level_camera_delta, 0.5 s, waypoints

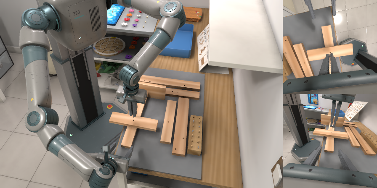R -93 944 603, 22 52 83, 97 -1 -25, 71. L -48 903 770, 2 100 7, -97 0 26, 6. Base. Camera 1818, -1 71 71, 100 1 0

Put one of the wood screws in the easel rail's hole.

R499499498500500500500 L499512502500500500494 B500499500
